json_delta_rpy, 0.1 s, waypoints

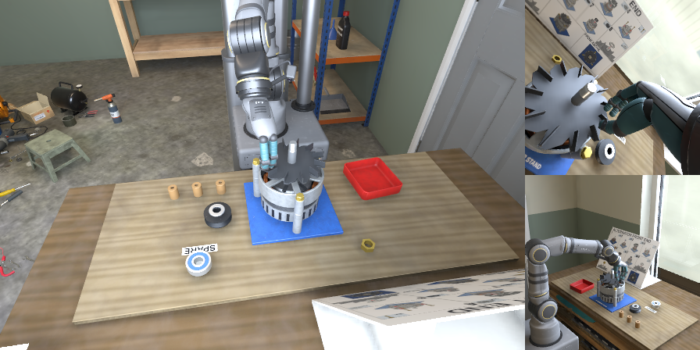R 464 -59 162, 0 0 -100, 100 0 0, 16, tips 13 25 105, 20 53 106, 5 54 105. Base. Camera 913 -127 527, -74 10 -67, 14 99 -1

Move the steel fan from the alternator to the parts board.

{"arm": {"position": {"x": -0.6, "y": 0.6, "z": -7.0}, "rotation": {"roll": -0.4, "pitch": -0.2, "yaw": 0.0}, "grip": 0.19, "thumb": {"thumb_x": -0.2, "thumb_y": 0.0, "thumb_z": 0.0}, "middle": {"middle_x": 0.0, "middle_y": -1.0, "middle_z": -0.1}}, "base": {"forward": 0.4, "left": -0.2, "turn_left": 0.0}}
